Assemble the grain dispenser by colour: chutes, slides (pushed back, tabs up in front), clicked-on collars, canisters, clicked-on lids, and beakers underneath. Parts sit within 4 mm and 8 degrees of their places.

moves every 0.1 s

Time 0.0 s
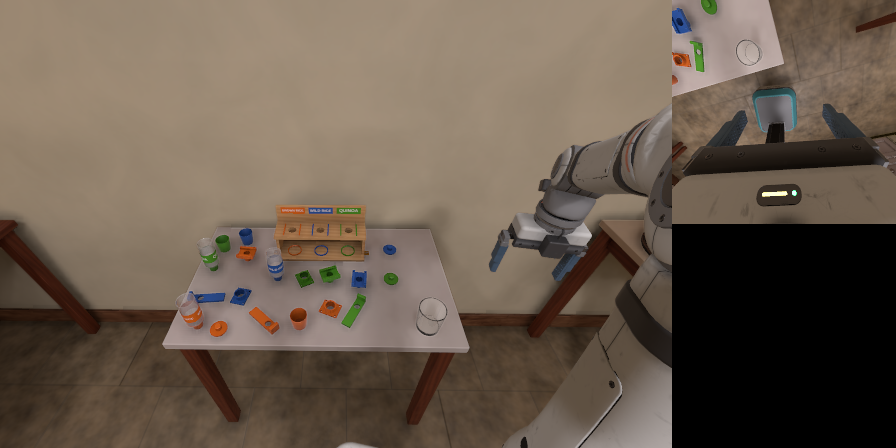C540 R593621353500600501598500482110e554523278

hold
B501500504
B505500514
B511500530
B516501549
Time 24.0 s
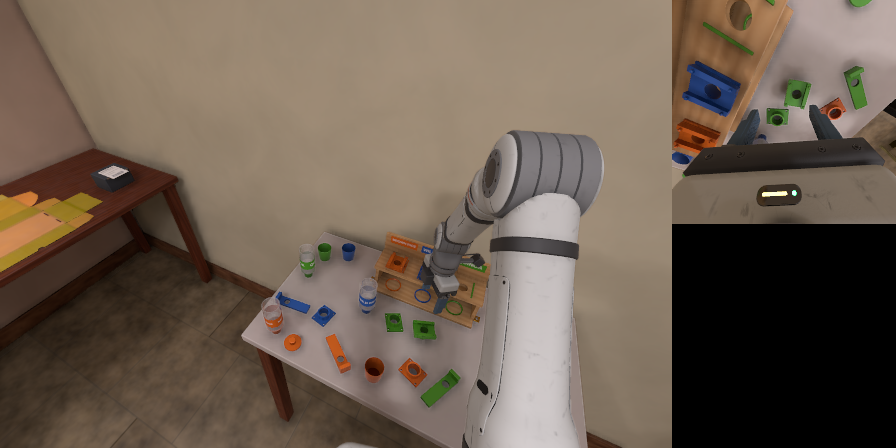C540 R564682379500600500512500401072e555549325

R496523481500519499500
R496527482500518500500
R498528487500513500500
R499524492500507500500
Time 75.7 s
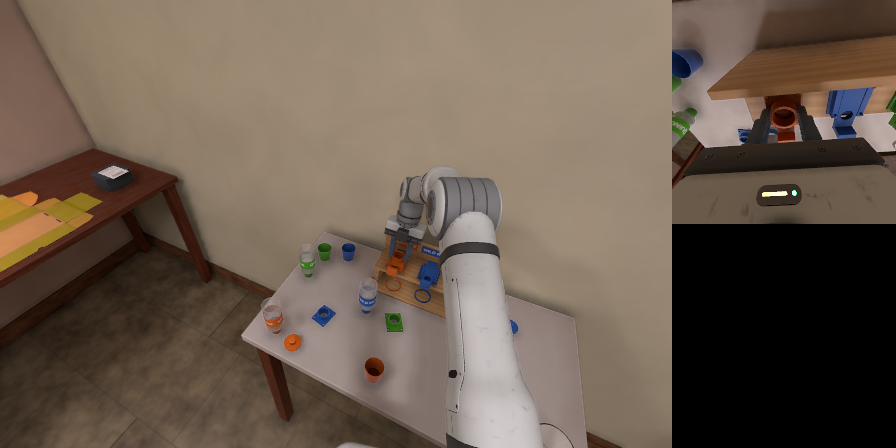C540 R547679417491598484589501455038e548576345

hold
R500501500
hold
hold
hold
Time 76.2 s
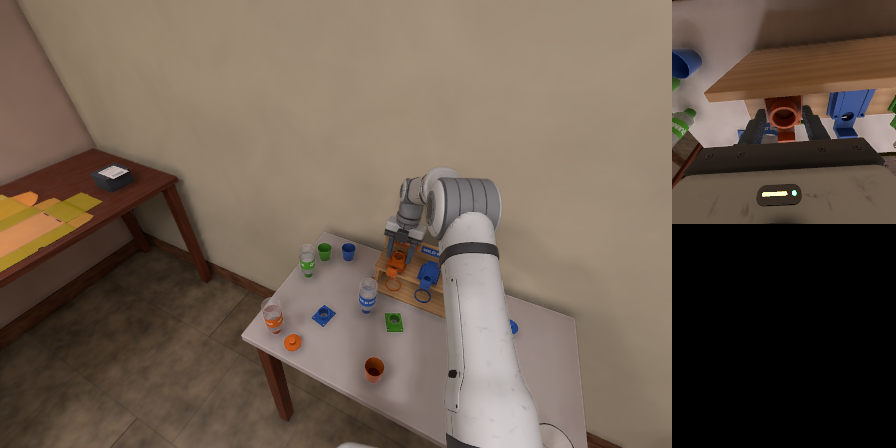C540 R547680417491598484589501455052e548577345

R500492500
R498484499
R492473496501501500500
R484470492501502499509
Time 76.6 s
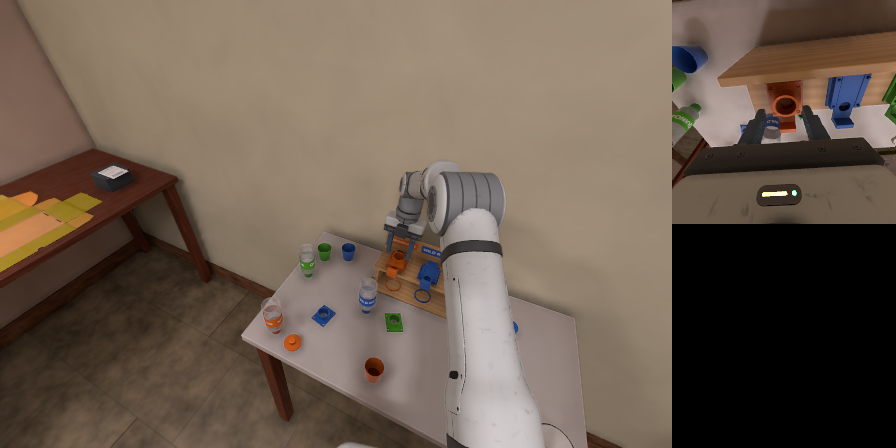C540 R545674416491598485589501454052e547573343

R469475486502503498500
R456486479503504498500
R448498475504505498500
R448506475504505497500
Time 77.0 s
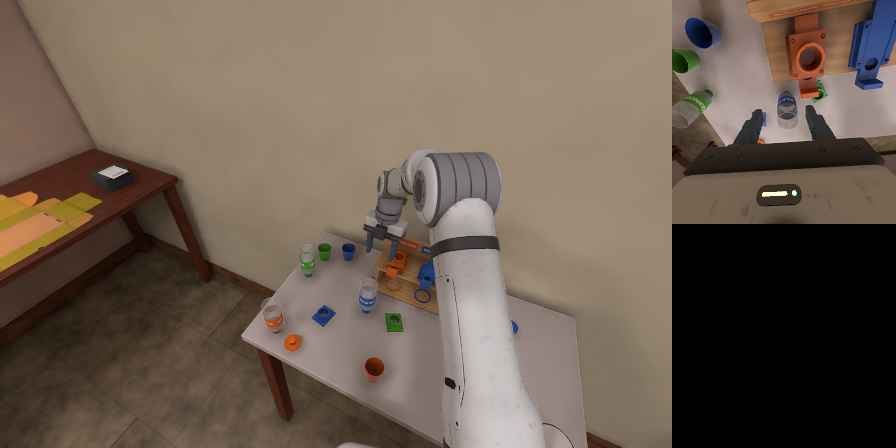C540 R527668407493599490586501449061e538561336

R449514475503505497500
R450518476503505497500
R451522476503505498500
R453526477503505498500
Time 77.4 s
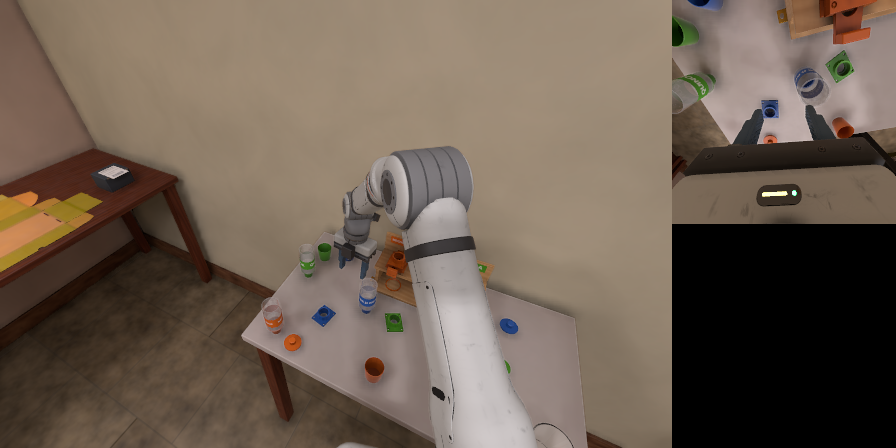C540 R507676398496600495582500443061e526558332

R455532478503505498500
R458536480503504498500
R465539483503503498500
R473540486502503498500
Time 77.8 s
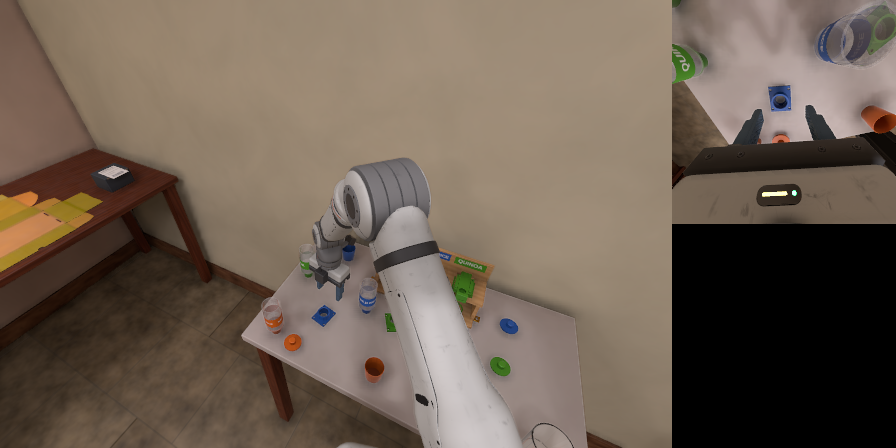C540 R491691390500600499579500438061e515562332

R483535491
R491527495
R497517499
R499509500
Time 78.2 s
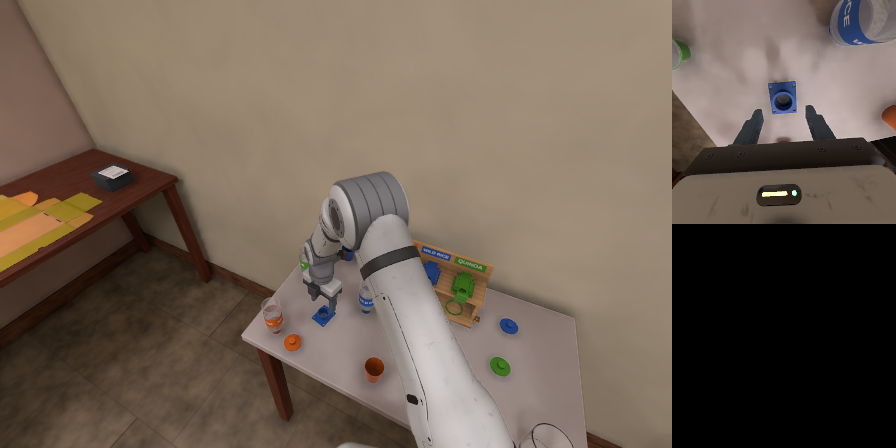C540 R487701388500600500578499437061e509569335

R500503500
hold
hold
hold
R500507500
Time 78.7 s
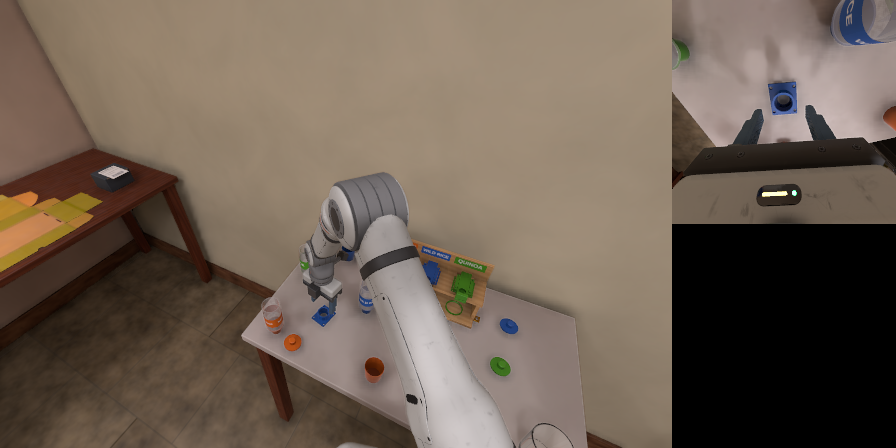C540 R487702388500600500578500437061e509570336

R500514500
R500524500
R500527500
R500524500
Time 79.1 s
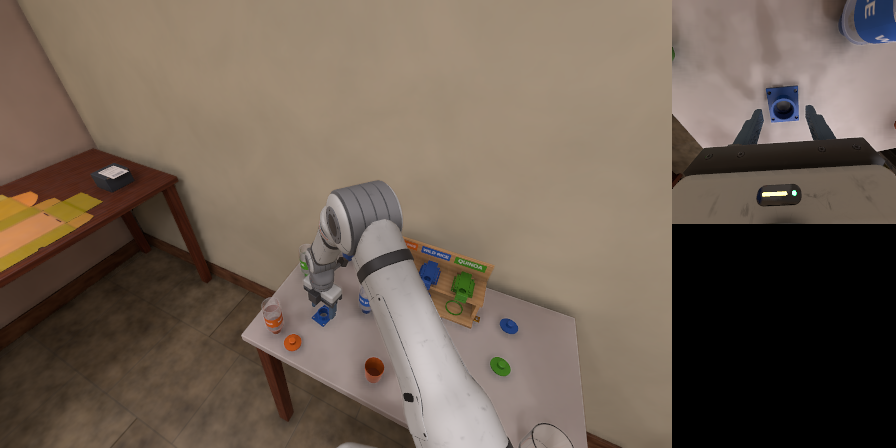C540 R487710388500600499578499437061e508576339

R500515500
R500507500
hold
hold
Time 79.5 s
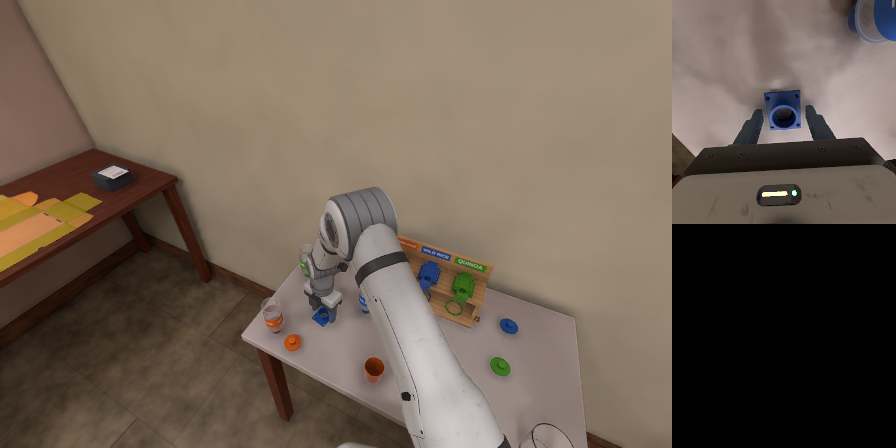C540 R487714388500600500578500437061e508579340

hold
R500500499500500500460
R500500499500500500460
R500500500500500500460
R500500500500500500460
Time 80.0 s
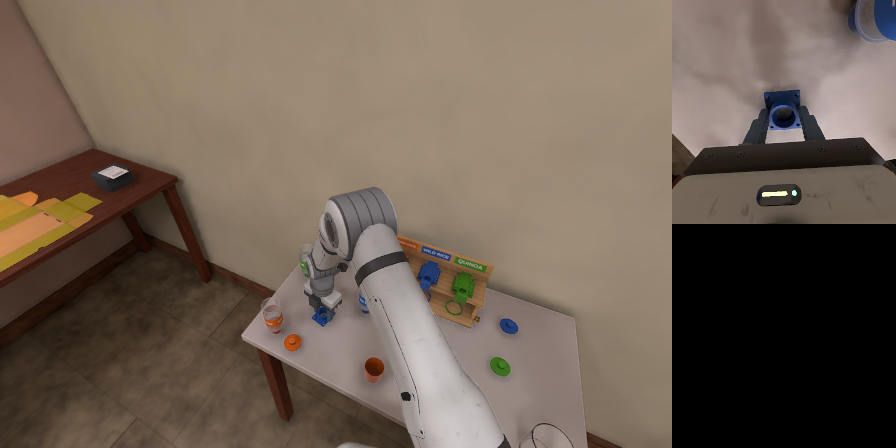C540 R487714388500600500578500437039e508579340

R500500500500500500460
R500500500500500500490
R500496500500500500490
R500490500500500500490
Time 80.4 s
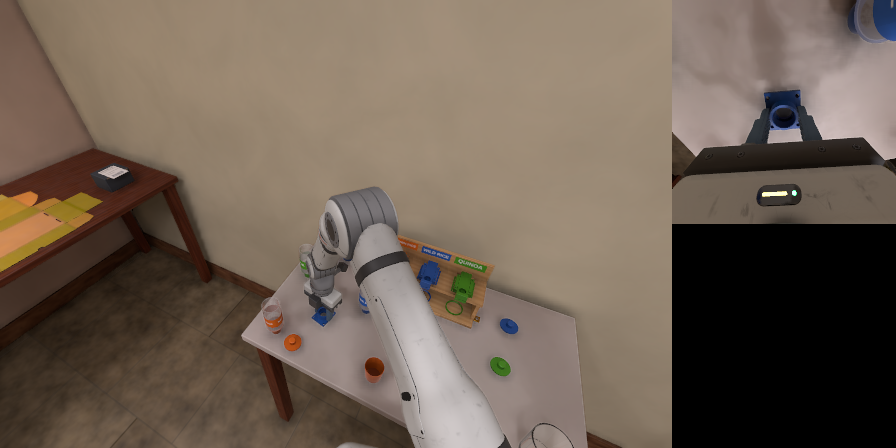C540 R487713388500600500578500437038e508579340

R501480500
R502468500
R506457502
R512451503
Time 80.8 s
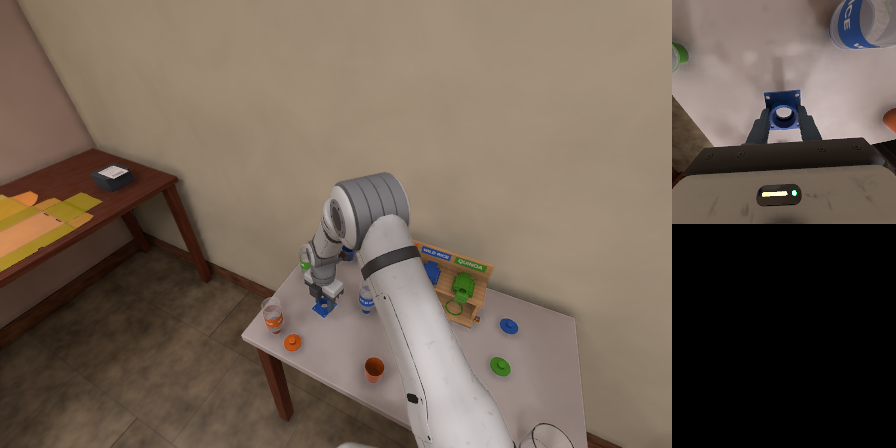C540 R489700389500600500578500437038e510570336

R520450504500499500500
R527452506500498500500
R533456507500497500500
R538461508500497499500
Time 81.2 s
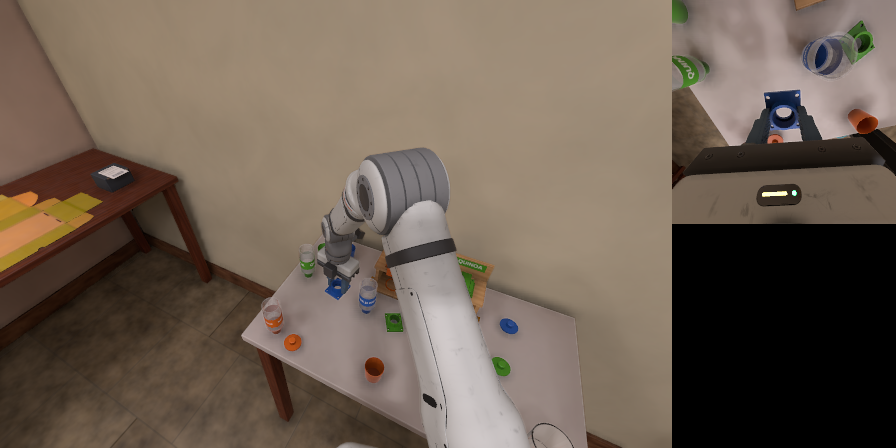C540 R499683391500600500580500439038e519557330

R543466509499497499500
R546471509499496500500
R549476510500496500500
R550480510500496500500
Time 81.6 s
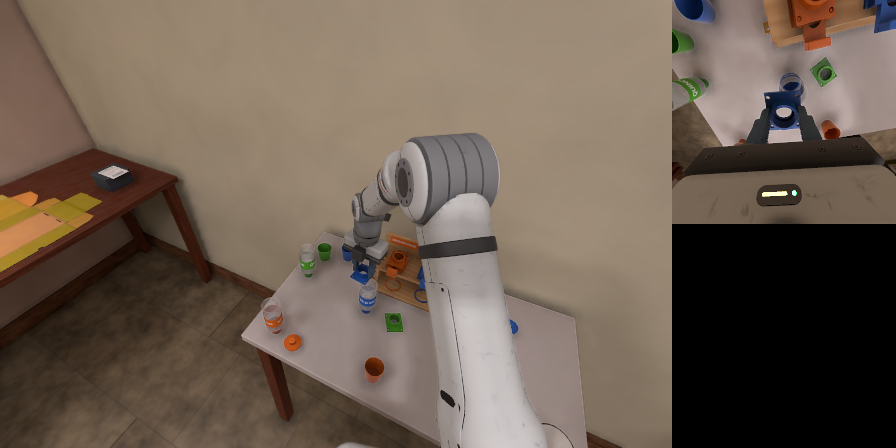C540 R519670395500600500583500444038e530551326

R552484511500496499500
R553488512500496499500
R554492512500496499500
R554495511500496500500
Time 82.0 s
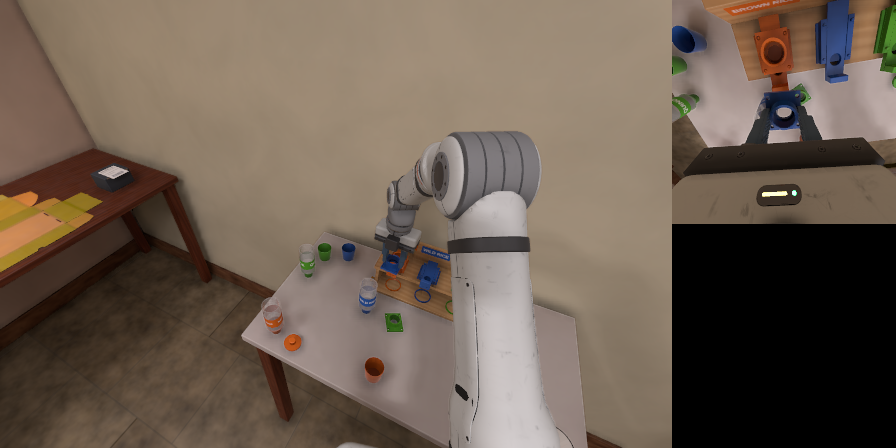C540 R541665400501600500586499449038e540550326

R554500511500496500500
R554505510500496500500
R550512510500497499500
R544517509501497499500
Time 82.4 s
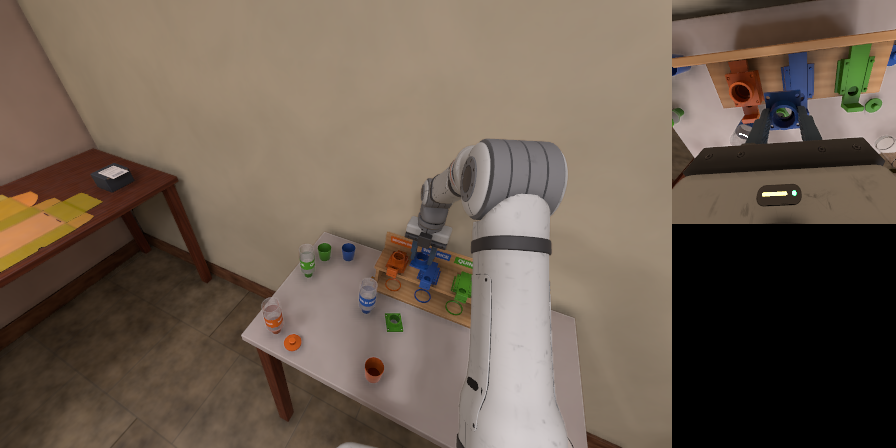C540 R562668404501600499588499453038e551554329

R533521507
R520520504500498500500
R509515502
R503510500
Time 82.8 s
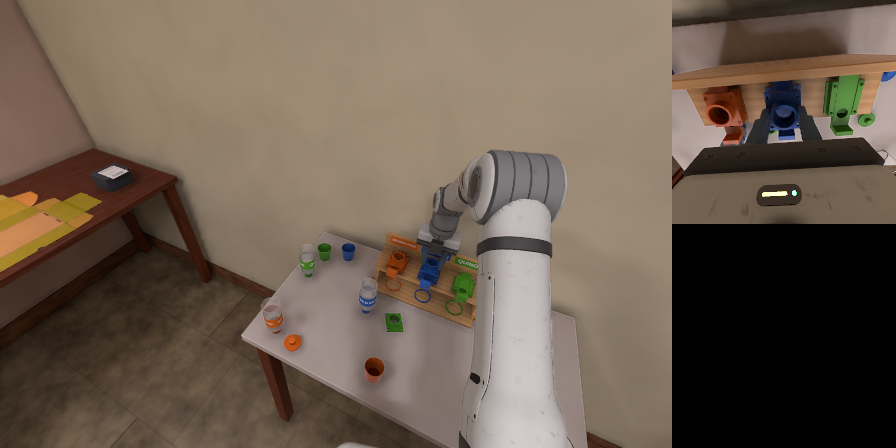C540 R570675406501600500590499455038e557560333

hold
R500502499
hold
hold
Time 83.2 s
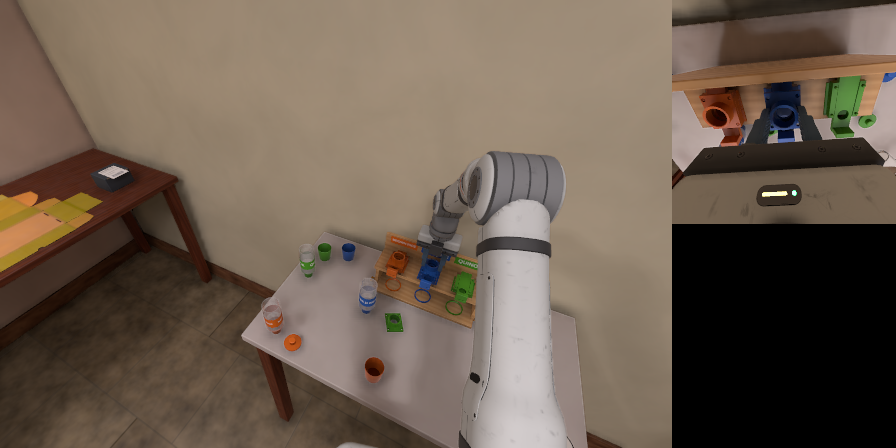C540 R570676406501600500590499455038e557560334

hold
R500503500
R499506500
R499508500
R500507500
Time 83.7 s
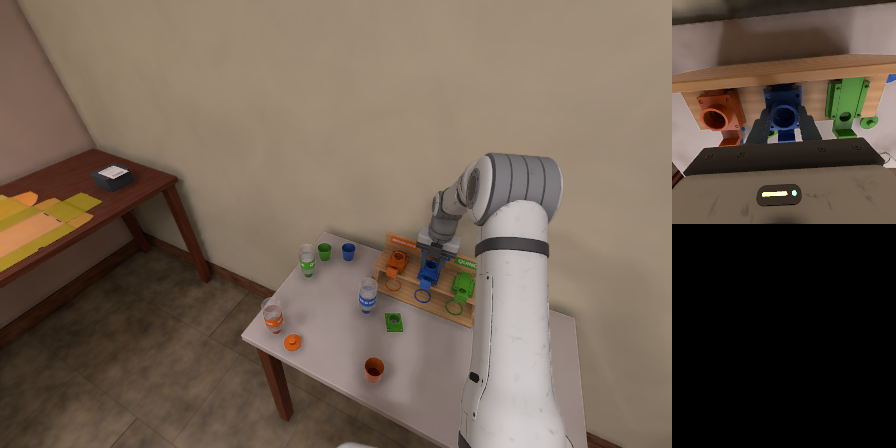C540 R570678406501600500590499455038e557561335

R500506500
R500506500
R500507500
R500509499
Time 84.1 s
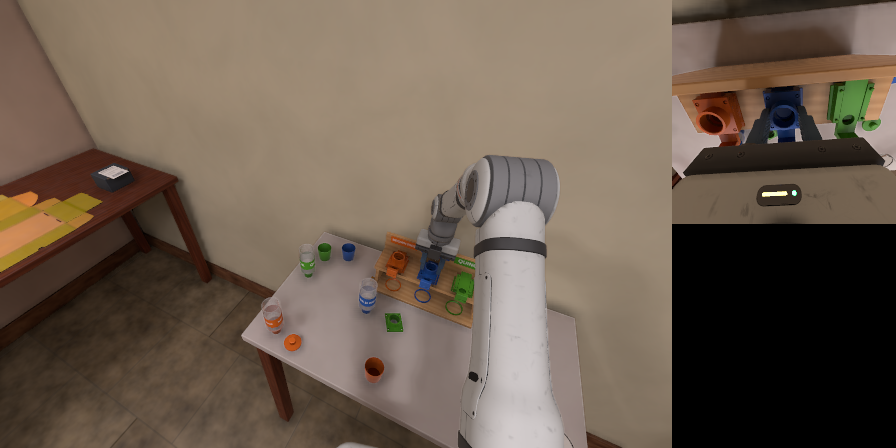C540 R570680406501600500590499455038e557563336

R500514499
R500518499500500500500
R500521499
R500524499
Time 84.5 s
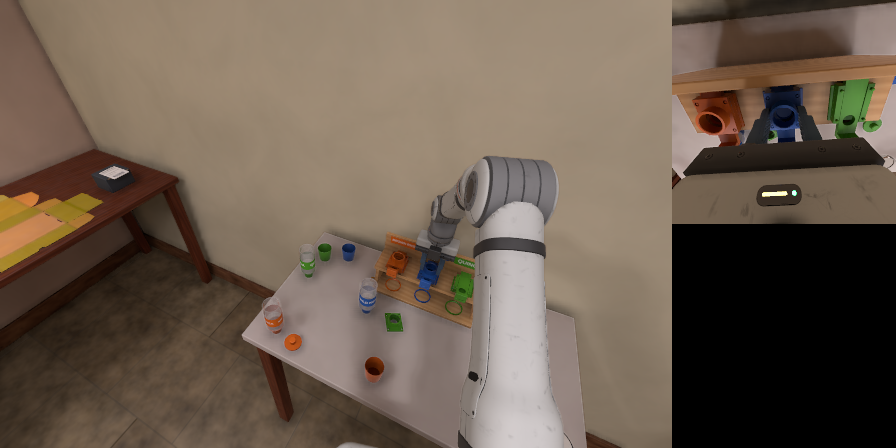C540 R570681407501600501590500455038e557563337

hold
R500522499
R500516500
R500510500
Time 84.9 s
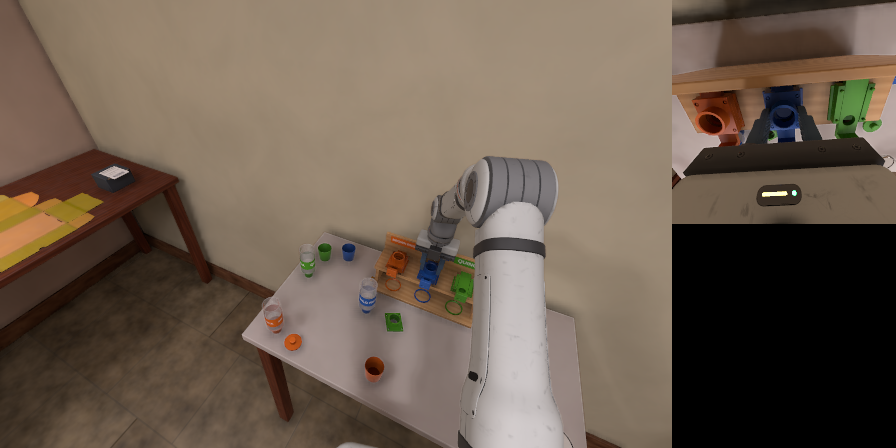C540 R570680407501600501590500455038e557563337

R500504500
R500499499
R500497500
R500496500
